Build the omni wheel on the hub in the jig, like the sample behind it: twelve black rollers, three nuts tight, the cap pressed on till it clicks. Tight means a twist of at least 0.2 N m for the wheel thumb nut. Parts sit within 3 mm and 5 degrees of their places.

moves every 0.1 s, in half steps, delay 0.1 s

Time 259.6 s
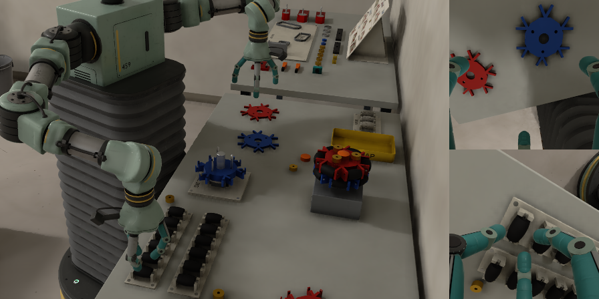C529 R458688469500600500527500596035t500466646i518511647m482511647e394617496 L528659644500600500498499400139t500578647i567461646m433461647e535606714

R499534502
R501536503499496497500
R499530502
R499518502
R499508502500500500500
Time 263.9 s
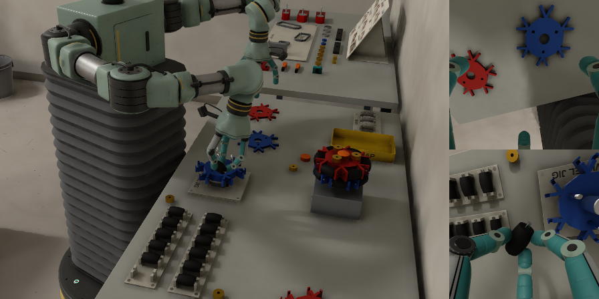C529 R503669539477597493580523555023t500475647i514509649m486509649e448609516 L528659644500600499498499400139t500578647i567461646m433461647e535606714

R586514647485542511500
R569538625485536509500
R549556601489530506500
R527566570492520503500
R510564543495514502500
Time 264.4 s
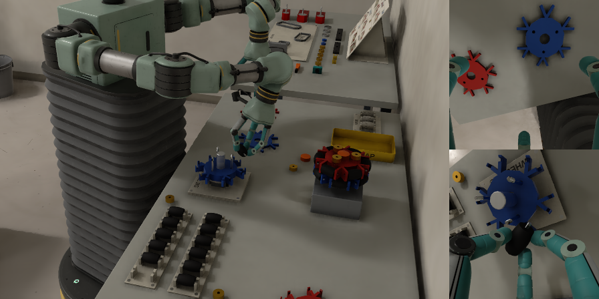C529 R518674564468594491589533531023t500475647i514509649m486509649e470611541 L528659645500600499498499400139t500578647i567461646m433461647e535606714

R497552523
R492536510
hold
R493508501
hold
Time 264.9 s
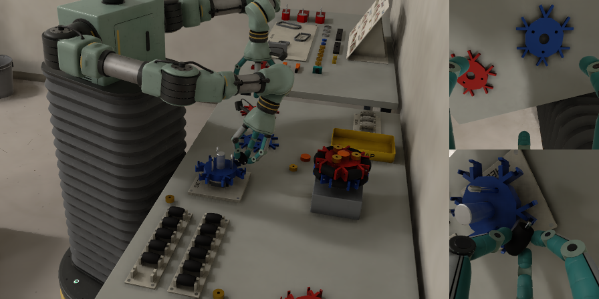C529 R518682568467594491590535526023t500475647i514509649m486509649e473619547 L528659644500600499498499400139t500578647i567461646m433461647e536606714

hold
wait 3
R494498498
R495498496
hold
hold
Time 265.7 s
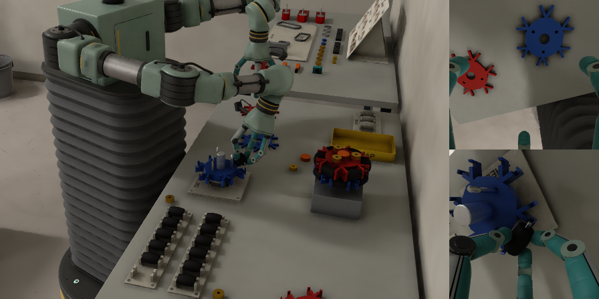C529 R518683568467594491590534526023t500475647i514509649m486509649e472619546 L528659644500600499498499400139t500578647i567461646m433461647e536606714

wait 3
R494498498498500499500
R494500498
R494504498
R494508498
R496512498
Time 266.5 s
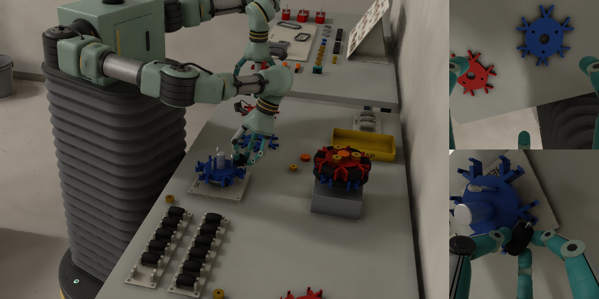C529 R517683568467594490590534526023t500475647i514509649m486509649e472619546 L528659644500600499498499400139t500578647i567461646m433461647e536606714

R496514498
R496514500
R496514500
R496496500
hold
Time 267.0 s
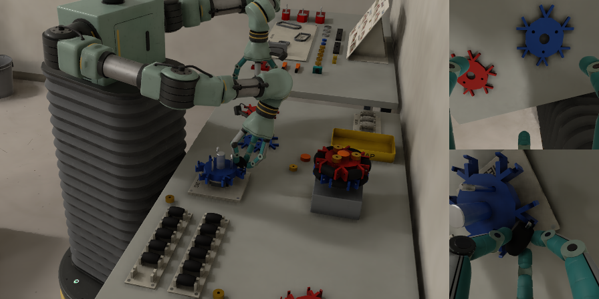C529 R517686568467594490590535526023t500475647i514509649m487509648e472621546 L528659644500600499498499400139t500578647i567461646m433461647e536606714

hold
hold
hold
hold
R496492498
R496488498
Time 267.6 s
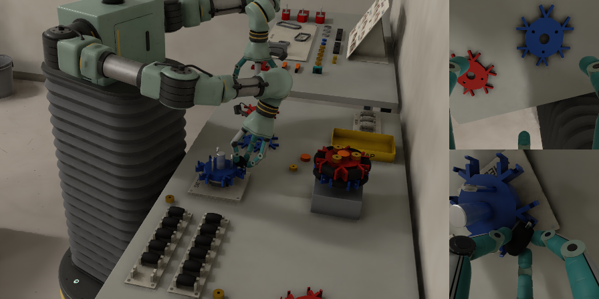C529 R517685568467594490590534526023t500475647i514509649m487509648e472620546 L528659644500600499498499400139t500578647i567461646m433461647e536606714

R496484500
R496484500
R496486500
hold
hold
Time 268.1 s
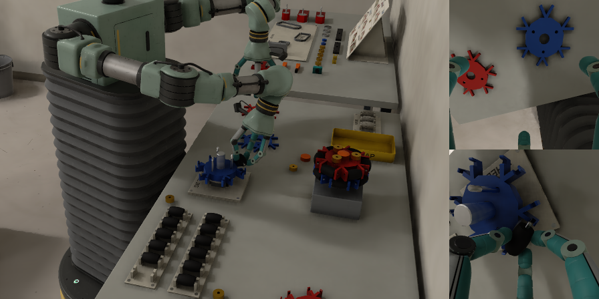C529 R517683568467594490590534526023t500475647i514509649m487509648e472619546 L528659644500600499498499400139t500578647i567461646m433461647e536606714

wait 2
R496498498
R496500498500502500500
R496504498
R496508500500504500500
R496510500
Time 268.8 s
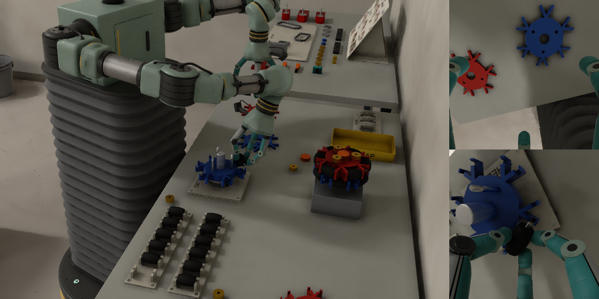C529 R517683567467594490590535525023t500475647i514509649m487509648e472619546 L528659644500600499498499400139t500578647i567461646m433461647e536606714

R497512501
R497512501
R496514500501500498500
R496512500
R496510498
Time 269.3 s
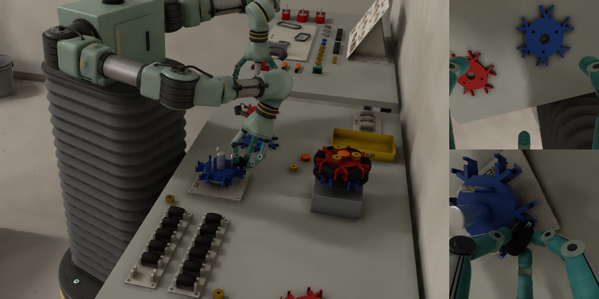C529 R517686568467594491591534524023t500475647i514509649m487509648e472621546 L528659644500600499498499400139t500578647i567461646m433461647e536606714

R496506498
hold
hold
hold
hold
Rt500495499i503502500m497502500
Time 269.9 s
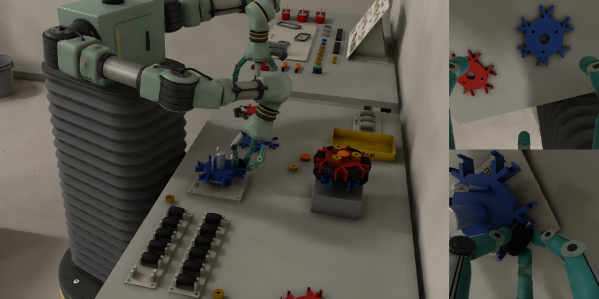C529 R517687567467594491591534525023t500475647i514510649m487510648e472622546 L528659644500600499498499400139t500578647i567461646m433461647e536606714

Rt500496498i504502500m496502500
Rt500496498i504502500m496502500
Rt500493499
Rt500492501i500499500m500499500
Rt500495501i500499499m500499499
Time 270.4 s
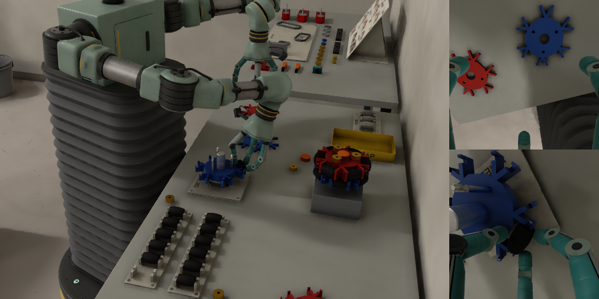C529 R517687567467594491591534525034t500468645i518512649m483512649e472622546 L528659644500600499498499400139t500578647i567461646m433461647e536606714

Rt500499501
hold
hold
R497492501
R499484502
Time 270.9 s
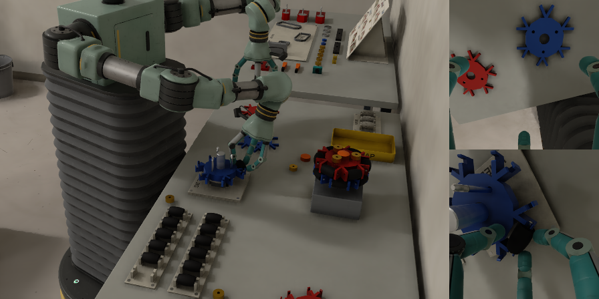C529 R517687567467594491591534525034t500466646i517511648m483511648e472622546 L528659644500600499498499400139t500578647i567461646m433461647e536606714

R502464501
R503446499
R497428488503496499500i500500499m499500499
R484420471505490498500i501500499
R464422441509480495500
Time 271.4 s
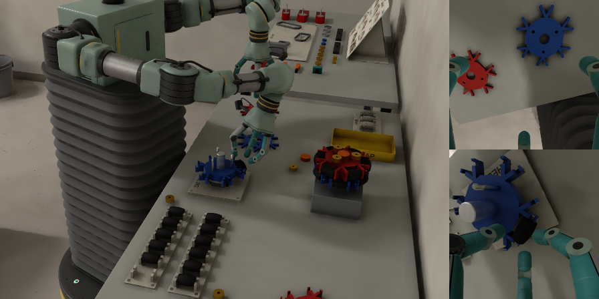C529 R518679567468594491591534525034t500466646i517511647m483511647e472618546 L528659644500600499498499400139t500578647i567461646m433461647e536606714

R441434412511472494500
R420456382515462491500
R404480362517454490500
R394500349518450488500
R389512345518448488500
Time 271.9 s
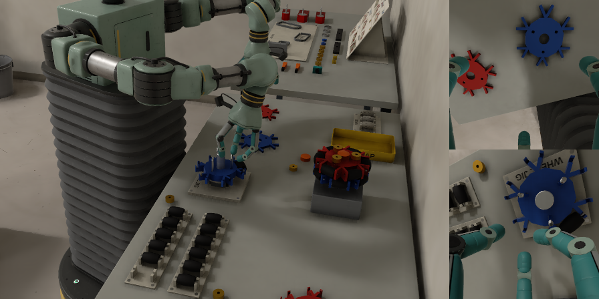C529 R507670548474596492585526547035t500466647i518511647m482511647e460610527 L528659644500600499498499400139t500578647i567461646m433461647e536606714

R388520342516446487500
R388526342514446487500
R388530342513446484500
R388532342513446486500
R388532342511446485500
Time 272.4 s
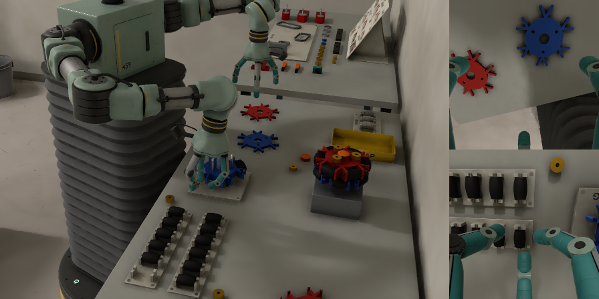C529 R487675519485599496565513575035t500466647i518511647m482511647e431611505 L528659644500600499498499400139t500578647i567461646m433461647e535606714

R390532343511446485500
R394534349509448484500
R403536359506452485500
R418540381504458486500
R433544407502466490500
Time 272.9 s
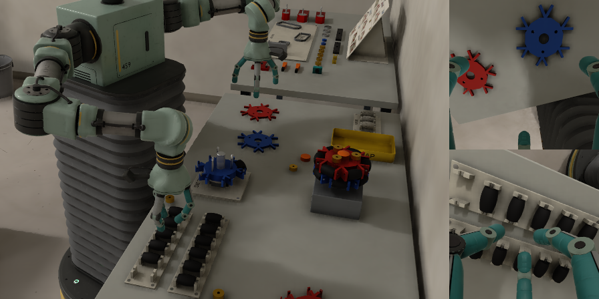C529 R468682491496600500537502593035t500466647i518511647m482511647e402613496 L528659644500600499498499400139t500578647i567461646m433461647e535606714

R455550438500476494500
R472552464
R485552483
R493546495
R496536498
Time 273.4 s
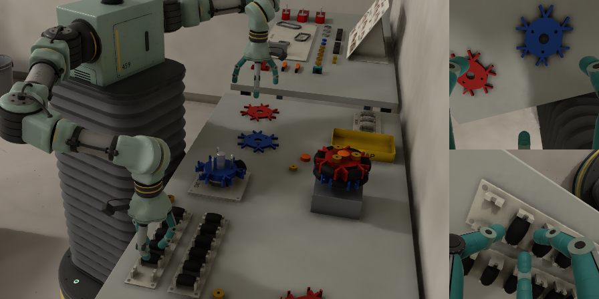C529 R461691480500600500525500597035t500466647i518511647m482511647e393618496 L528659644500600500498500400139t500578647i567461646m433461647e535606714

R499524502
R499512502
hold
R499500502
hold
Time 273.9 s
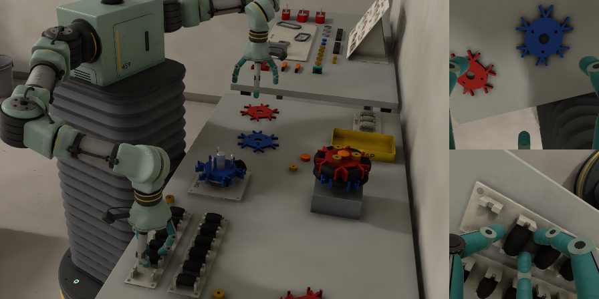C529 R461696480500600500525500597035t500466647i518511647m482511647e394620496 L528659644500600499498499400139t500578647i567461646m433461647e535606714

hold
hold
hold
R500496504
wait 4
R499498502t500506501i497498501m503498501
hold
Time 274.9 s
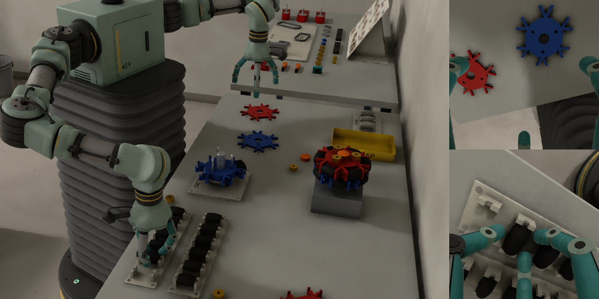C529 R461696480500600500525500597035t500466647i518511647m482511647e394620496 L528659644500600499498499400139t500578647i567461646m433461647e535606714

Rt500507500i497498500m503498500
Rt500508499i496497500m504497500
Rt500509499i495497500m504497500
Rt500509498i495497499m505497499
Rt500511497i494496498m505496498
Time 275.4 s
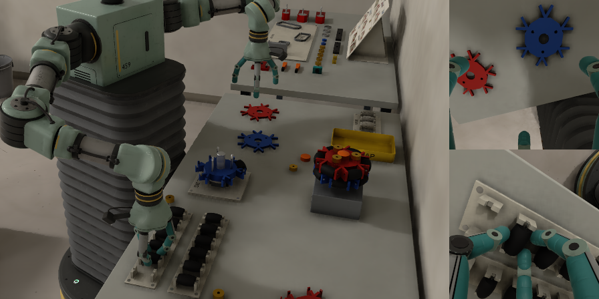C529 R461696480500600500525500597025t500472648i514508648m486509648e394620496 L528659644500600500498500400139t500578647i567461646m433461647e535606714

Rt500513496i493495497m506495498
Rt500514495i493494496m506494497
Rt500514494i493493496m507493496
Rt500515494
Ri494492496m506492496
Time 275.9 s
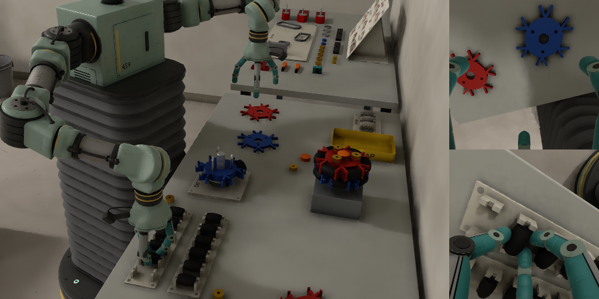C529 R461696480500600500525500597022t500474648i513508648m487508648e394620496 L528659644500600500498500400139t500578647i567461646m433461647e535606714

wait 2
R500496504
R500492504
R498480504
R500466506
R507446520
R514432539496500500500
R530430573493500501500
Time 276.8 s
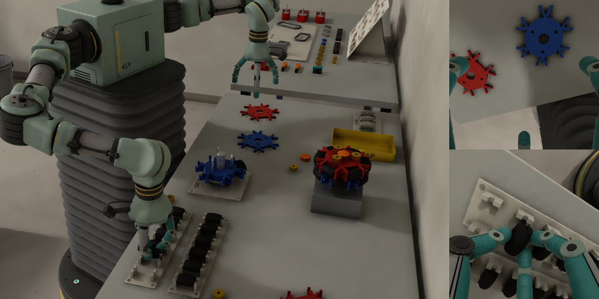C529 R462691481500600500525500597022t500474648i513508648m487508648e394619496 L528659644500600500498500400139t500578647i567461646m433461647e535606714

R546432608490500502500
R558438640488500503500
R565444660486500503500
R569446670485500505500
R570448675485500505500
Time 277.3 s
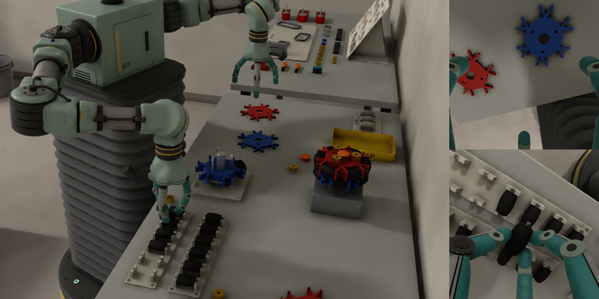C529 R471680502498600493525508597022t500474648i513508648m487508648e401614496 L528659644500600500498500400139t500578647i567461646m433461647e535606714

R572448675485500505500
R569450677485500505500
R571454677485500505500
R571458677485500505500
R571466677483500504500
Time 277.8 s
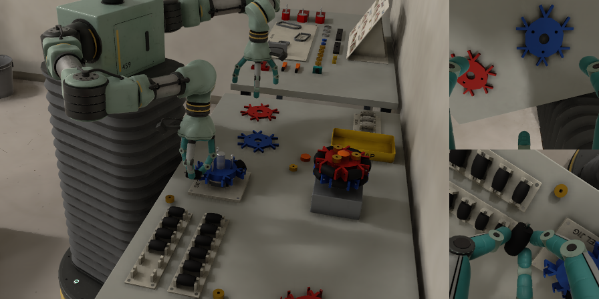C529 R485671535495598482524518595022t500474647i513508648m487508648e427608503 L528659644500600500498500400139t500578647i567461646m433461647e535606714

R571474677484500502500
R571488677484500502500
R569502672486500503500
R562526656486500503500
R551550632488500503500
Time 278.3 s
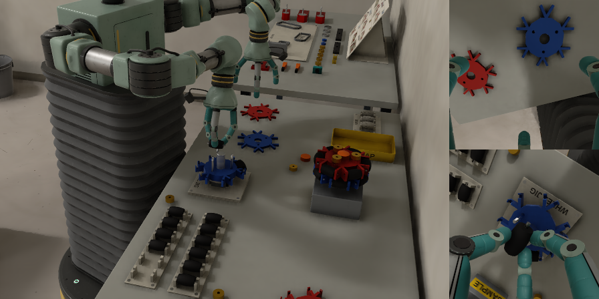C529 R499668567493596472524529593022t500474647i513508648m487508648e458604525 L528659644500600499498499400139t500578647i567461646m433461647e535606714

R535570593
R521578554496500500500
R509566521
R500548500
hold
